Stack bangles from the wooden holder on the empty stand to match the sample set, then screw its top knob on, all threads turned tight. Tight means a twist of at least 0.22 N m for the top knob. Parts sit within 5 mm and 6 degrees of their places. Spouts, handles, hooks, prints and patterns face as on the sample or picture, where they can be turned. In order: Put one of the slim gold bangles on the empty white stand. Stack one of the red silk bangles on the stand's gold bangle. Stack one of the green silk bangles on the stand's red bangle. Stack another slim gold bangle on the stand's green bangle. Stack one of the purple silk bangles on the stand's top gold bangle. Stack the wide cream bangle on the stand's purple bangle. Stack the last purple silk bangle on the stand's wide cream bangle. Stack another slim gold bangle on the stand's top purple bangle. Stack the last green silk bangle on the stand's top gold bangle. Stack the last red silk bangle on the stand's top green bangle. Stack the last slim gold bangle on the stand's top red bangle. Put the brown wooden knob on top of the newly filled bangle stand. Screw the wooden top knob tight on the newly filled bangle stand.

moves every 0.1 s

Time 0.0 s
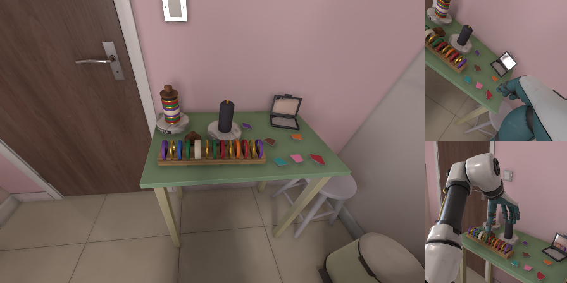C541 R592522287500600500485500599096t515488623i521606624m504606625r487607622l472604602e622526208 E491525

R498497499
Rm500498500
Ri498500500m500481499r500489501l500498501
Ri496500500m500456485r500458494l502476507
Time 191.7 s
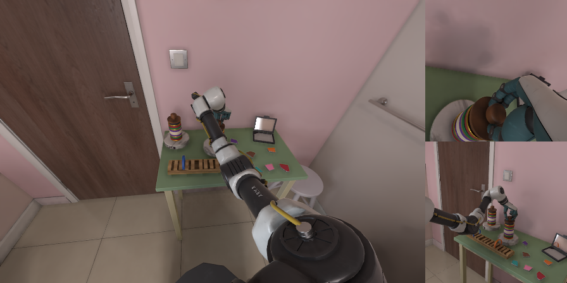C540 R512617423499600501542500591020t510530623i524567624m505563624r490543556l478542551e524599329 E459538

R503515499499507499500
R503514499499507499500
R503515498499508498500
R503515498499507498500
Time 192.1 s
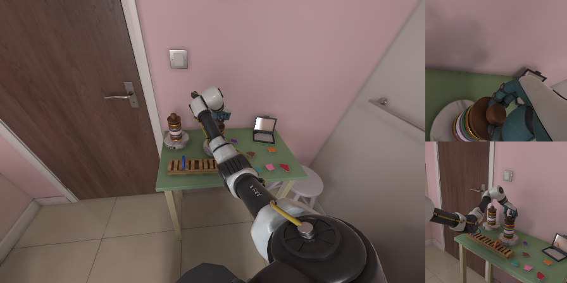C540 R512617423499600501551499586020t509530623i525566624m505564624r490543556l478542551e522598330 E459538

R503515498498507498500
R503514498499508499500
R503514498499508499500
R503515498499507499500
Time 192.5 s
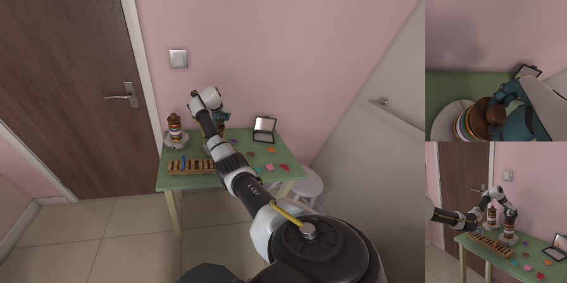C540 R512618423499600501558500582020t508530622i525566624m506564624r490543556l478542551e520597330 E459538

R503515498499507498500
R504514498499508498500
R504514498498508498500
R504514498498508499500
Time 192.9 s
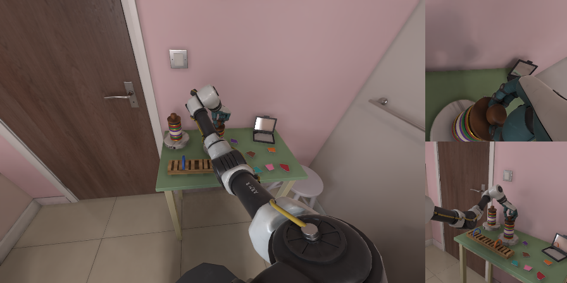C540 R512618424499600501565500576020t507530622i525565624m506564624r490543556l478542551e517595330 E459538

R504515497499508499500
R501499500500499500500
hold
hold
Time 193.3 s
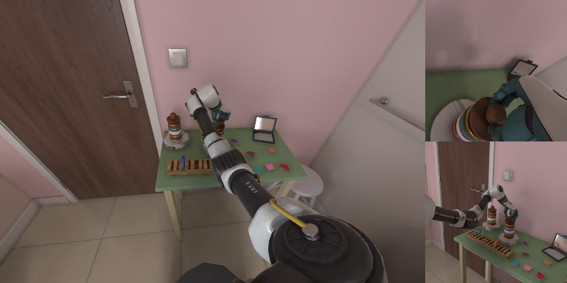C541 R512617423499600500564501577020t509530623i524565624m505564624r490543556l478542551e517594330 E459538

hold
Rt505521494m500492497
R499500497
R499502497
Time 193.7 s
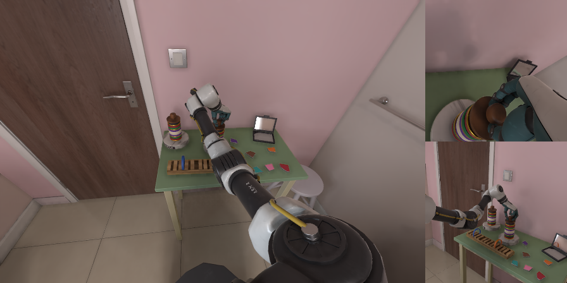C541 R512617423499600501565500576020t510531623i524567625m505565625r490543556l478542551e517595329 E459538

R499505498
R499508498500501500500
R499511498500502500500t504519494
R499513498499504500500
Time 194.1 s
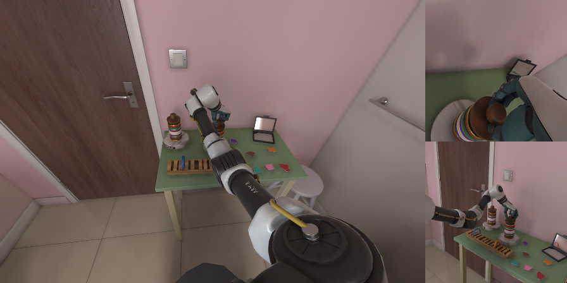C540 R511617424499600502566500575020t509531623i524567625m505565625r490543556l478542551e516594330 E459538

R499514498499506500500t507520494
R499515498499508499500
R499515497499508499500
R500516497498509500500
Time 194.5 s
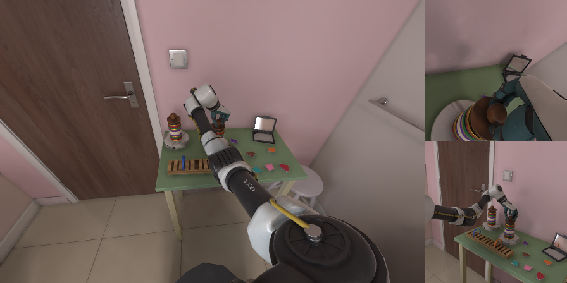C540 R512617424499600502573499568020t507532622i524567625m506566624r490543556l478542551e514592331 E459538

R500516497498509500500
R500516497499507500500
R500516496499505500500
hold
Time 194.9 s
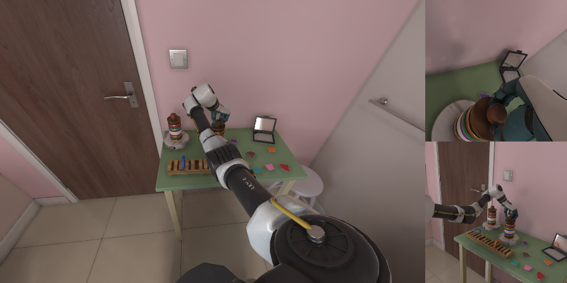C540 R512617425499600502578500563020t506531622i525566624m506566624r490543556l478542551e512589332 E459538

R500516497498503500500
hold
R500516496499503499500
hold
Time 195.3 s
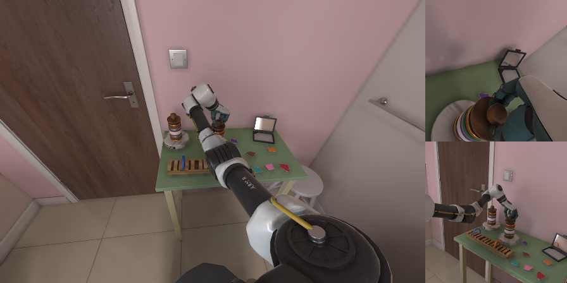C540 R512617425499600502579500561020t506531622i525566624m506566624r490543556l478542551e511589332 E459538

hold
R500512496498498499500t509515496i498493498m500491497
R500508496498496499500t503506499i499497499m500497499
R500507496498495499500t500499500i500501500m500501500
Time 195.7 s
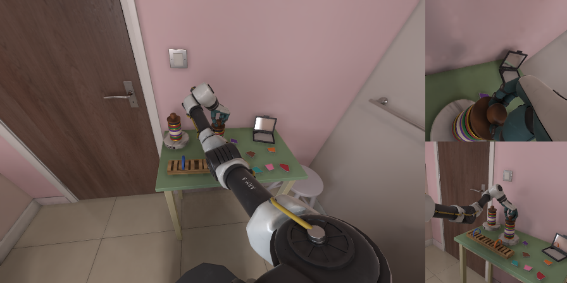C541 R511617424500600501577500564020t507531622i525567624m506566624r490543556l478542551e512589332 E459538

R500506497499495499500t499497500i500503500m500503500
R500505497500496499500t498495500i500505500m500506500
R500503497t502480501i500517501m500518501r500498503l500499501
R501496497t506468501i501528500m500527500r500498506l501498505
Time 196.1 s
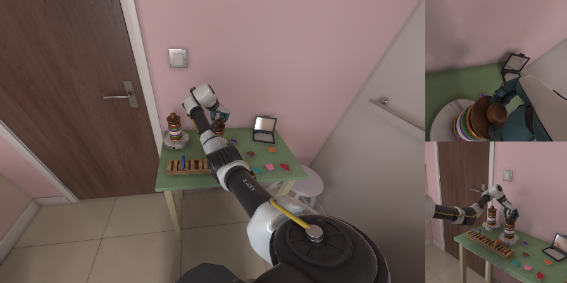C541 R511617423500600501574499567040t508522623i524577625m506577625r490541558l478541552e513591331 E459538

R500486497500499500500t508465500i500529499m501528499r500498506l500499504
R499472491503496499500t507481500i498518499m501521499r500500503l501498504
R499461483507492499500t503500501i499498501m500500501r500500502l500499504
R499469471508490498500t500508501i499491501m500491501r500500502l501499504
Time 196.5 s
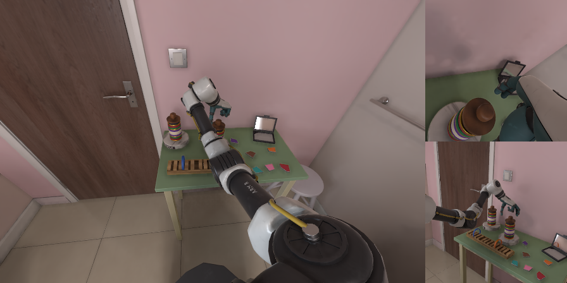C541 R511607419501600507569494573083t516499624i524596625m506597625r490540563l478539558e515594329 E459538

R498480464508490498500i500491501m500490501l500500502
R498488460508490498500r500500502l500500501
R498488458508489498500m500498500r500500502
R498489457508488498500
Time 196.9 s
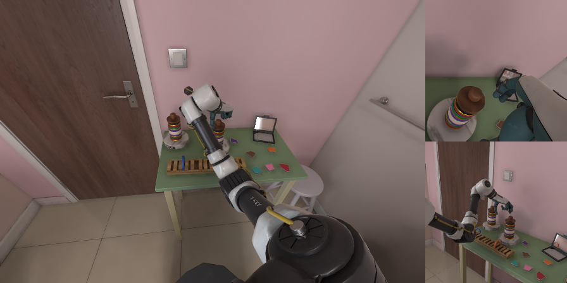C541 R510601403502598519557483581071t515504624i524590625m506590625r490540565l478539559e524608321 E459538

R498491464507491499500
R498493475505494499500
R498496488
R499498496
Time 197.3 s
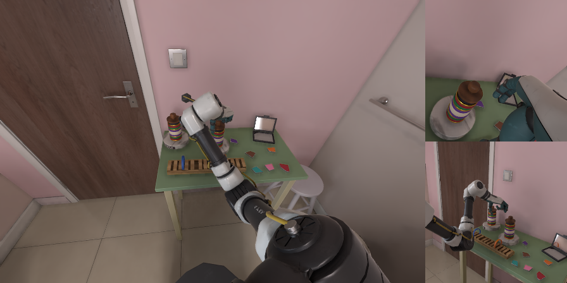C541 R510600395502597525550477584071t515504624i524590625m506590625r490540566l478539559e529615316 E459538

hold
hold
hold
hold
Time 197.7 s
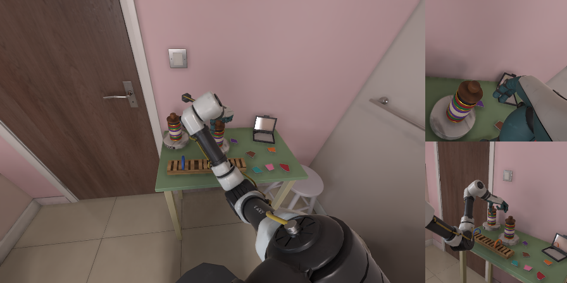C541 R510600395502597525550478584071t515504624i524590625m506590625r490540566l478539559e529614315 E459538

hold
hold
hold
hold
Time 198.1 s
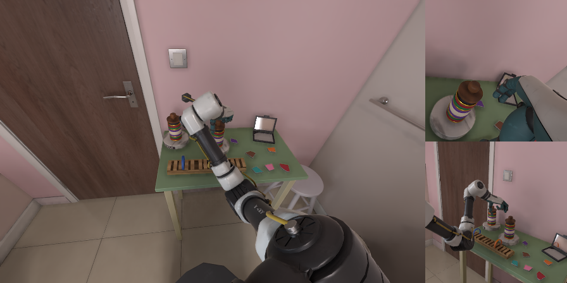C541 R510600395502597525550478584071t515504624i524590625m506590625r490540566l478539559e529614316 E459538

R500498499
hold
hold
hold
hold
hold
hold
hold
hold
hold
hold
hold
hold
R499498499
done
